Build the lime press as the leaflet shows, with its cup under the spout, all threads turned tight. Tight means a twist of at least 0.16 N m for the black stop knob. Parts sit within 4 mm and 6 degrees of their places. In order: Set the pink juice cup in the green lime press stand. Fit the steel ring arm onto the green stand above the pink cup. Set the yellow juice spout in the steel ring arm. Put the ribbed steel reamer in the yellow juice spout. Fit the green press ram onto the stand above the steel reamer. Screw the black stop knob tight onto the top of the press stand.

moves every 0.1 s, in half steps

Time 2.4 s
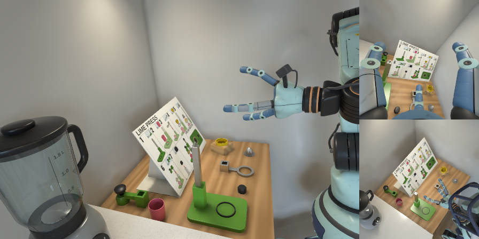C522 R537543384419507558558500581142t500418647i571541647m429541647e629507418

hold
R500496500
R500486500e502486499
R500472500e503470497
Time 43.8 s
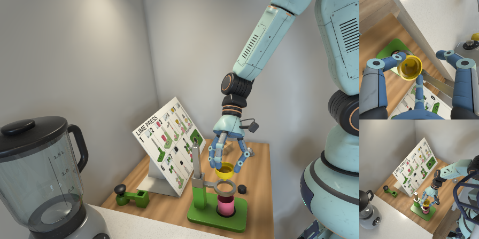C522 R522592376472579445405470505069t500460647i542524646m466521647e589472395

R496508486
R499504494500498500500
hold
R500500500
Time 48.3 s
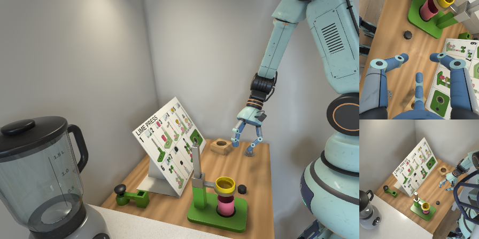C522 R549604426456583465417477550052t500466647i530517647m471517647e595474413

R561536593507538497500
R563536588507538497500
R563538588507540497500
R563538583507538497500
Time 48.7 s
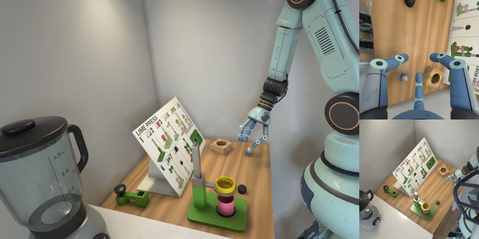C522 R562612447450585482434476571053t500466647i530517647m470517647e599478425

R558538577505536497500
R547536560505530496500
R532528540503520497500
R516514521502512499500
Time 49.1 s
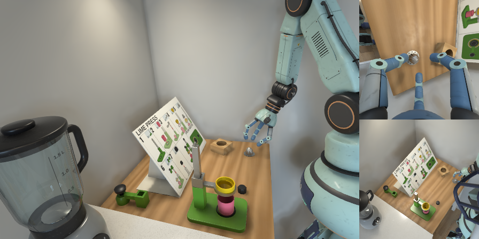C522 R572619460449586495450475583053t500466647i530517647m470517647e603483435

hold
hold
hold
R500502500
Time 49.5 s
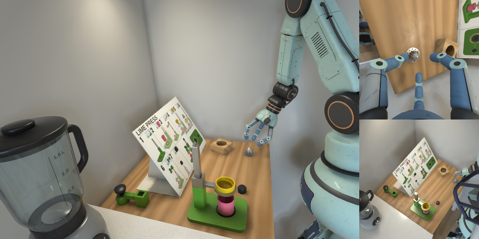C522 R573620461448586497452474584053t500466647i530517647m470517647e603483435

hold
hold
hold
R489518501
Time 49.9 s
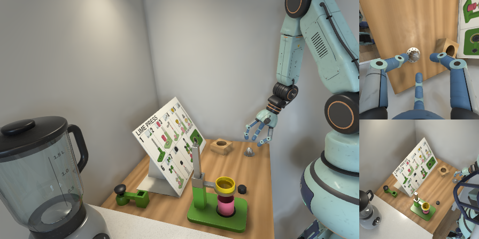C522 R573620461448586497452474584053t500466647i530517647m470517647e603483436

R479536503
R475542503
R476538500
R481534498
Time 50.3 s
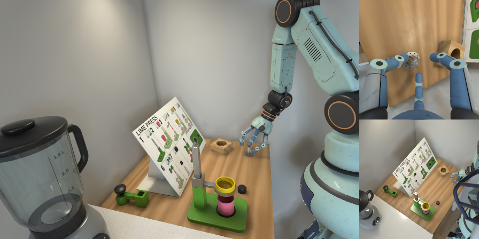C522 R568629461449586496452475584053t500466647i530517647m470517647e599489443

R484528499
R491516500500500500500
hold
hold
hold
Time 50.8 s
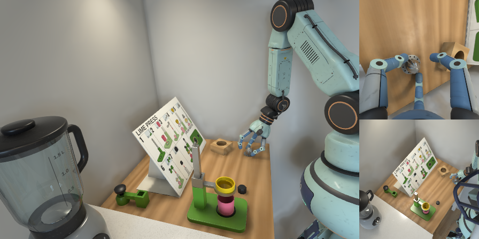C522 R566632461449586496452475584053t500466647i530517647m470517647e596493446

hold
Rt500506500m504498500
hold
Rt500506500
Rt500506500m504498500
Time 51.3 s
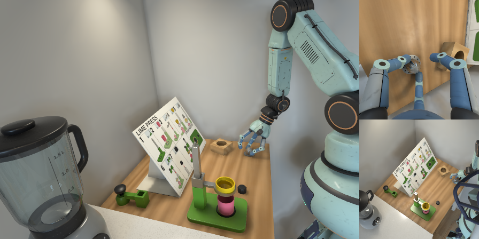C522 R566632461449586496452475584046t500472647i530517647m474515647e596493446

Rt500505500m504498500
Rm504498500
Rt500504499m504497500
Rt500506499m504496500
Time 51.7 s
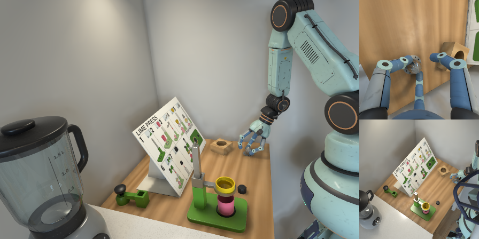C522 R566632461449586496452475584042t500476647i530517647m476515648e596493446

Rt500507498m504495499
Rt500507498m505493498
Rt500507497
Rm504491498
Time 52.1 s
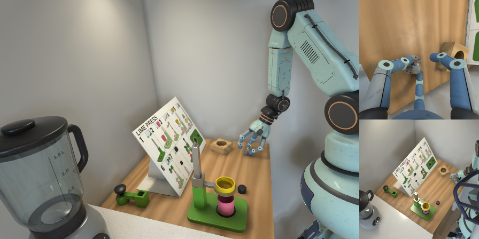C522 R566632461449586496452475584041t500478647i530517647m477515648e596493446

R500496500
R499474498500498500500
R494452492500496500500
R481436469499488498500
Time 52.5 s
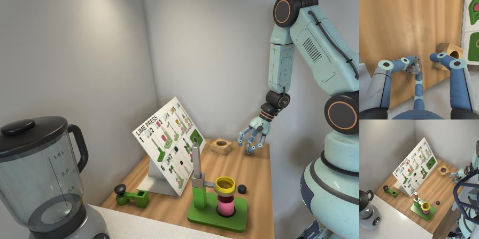C522 R566626460449586496450474583041t500478646i530517647m475514649e597488440

R466434445497478499500
R453442427496470502500
R445452415495466503500
R444456412495464503500
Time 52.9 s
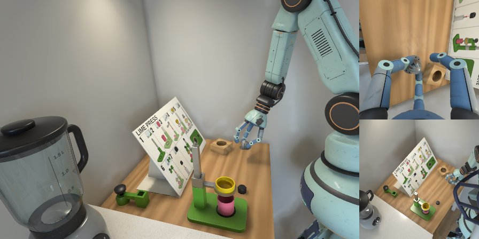C522 R556613445451586484435476572041t500478646i530517647m475514649e595479424

R444458412496464502500
R445458409496464502500
R446456408495466503500
R449456409496466502500
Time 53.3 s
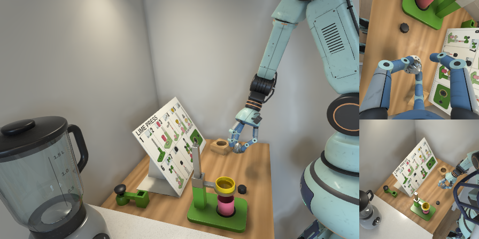C522 R545604425457585470418477553041t500478646i530517647m475514649e594474409

R451458408498466501500
R452460406499468503500
R451462404499468503500
R452470401499468503500
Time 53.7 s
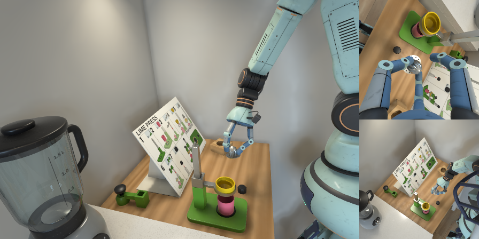C522 R534595404465585460408476531041t500478646i530517647m474514649e596471398

R453478398502466504500
R456496399502466504500
R459510407501470502500
R470518430501476502500
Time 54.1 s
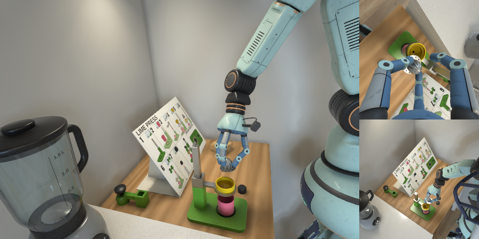C522 R526594382474585455403475508041t500478646i530517647m474514649e593471394

R482518456501484502500
R491514476500492500500
R495508489500496500500
hold
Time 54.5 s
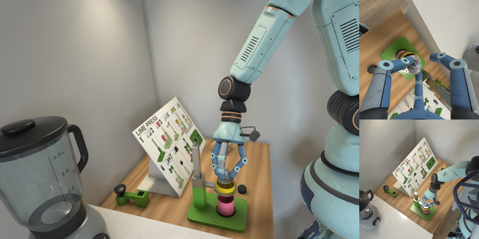C522 R523597375478586454403475500041t500478646i530517647m474514649e588473394

R499500498
hold
hold
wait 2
R500502500501500502500
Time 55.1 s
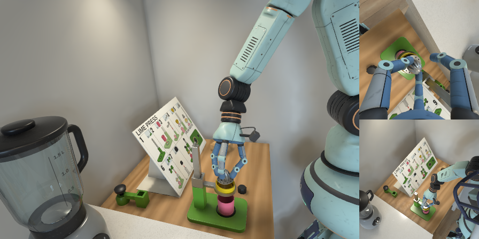C522 R523597375478586454403474499041t500478646i530517647m474514649e588473394

R500504500502500504500
R502504499503500503500
R502504499503500503500
R502504499503500505500
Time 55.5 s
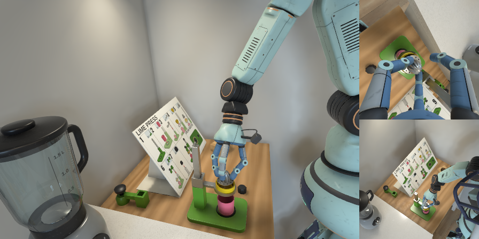C522 R523598375475586455404472499041t500478646i530517647m474514649e588473393

R502504499
R502504499502500504500
R500506500503500503500
R500508500
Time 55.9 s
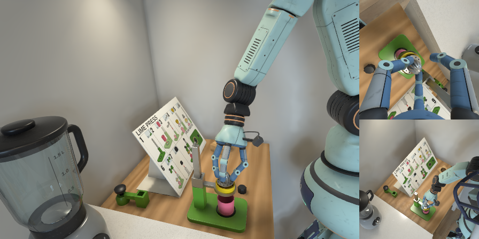C522 R523599375473586457405469498041t500478646i530517647m474514649e588472393

R500510500
R500510500
R500510500
R498510501
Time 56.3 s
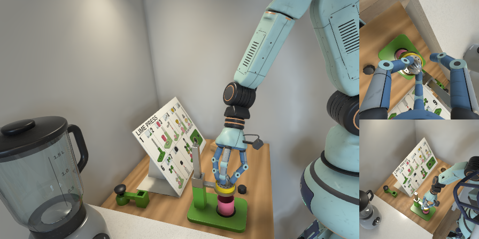C522 R523601375473586457405469498041t500478646i530517647m474514649e586473393

R498506501
R500502500
hold
R500500500
hold
Rt500495500i501501500m495503500
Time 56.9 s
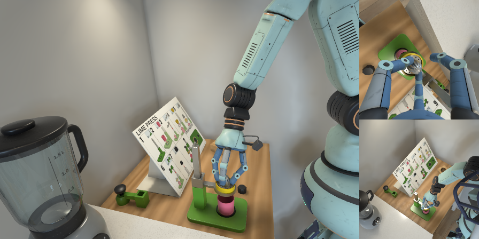C522 R523602375473586457405469498041t500478646i530517647m474514649e585474394

Rt500496499m496502500
Rt500496499m496503500
Rt500496500m497502500
Rt500498501m497502500
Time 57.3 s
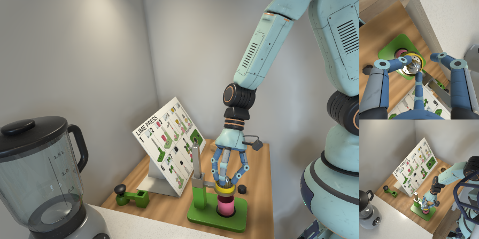C522 R523602375473586457405469498048t500473646i531518647m471516649e585474394

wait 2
Rm500500501
Rm501499501
Rm502498501
Rm502498501
Rm502498500
Rm499501499
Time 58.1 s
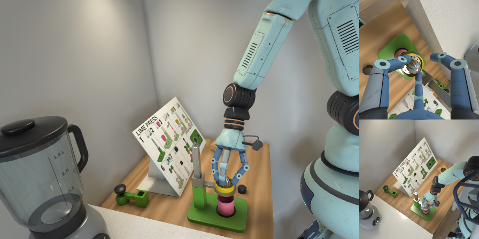C522 R523602375473586457405469498047t500472647i531518647m472515650e585474394

R503492503t500490500i502501500m495504497
R508474512
R513456518
R517440523
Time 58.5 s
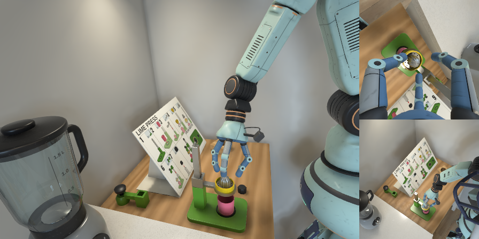C522 R525595378473586457405469498059t500463647i532519647m468518647e591471393

R513424518
R503410507
R497404499
R496406495
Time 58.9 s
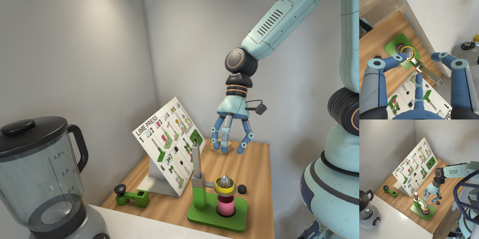C522 R526575379473586457405469498059t500462647i533519647m467519647e608468389

R496422495
R496444495
R497466497
R499486498
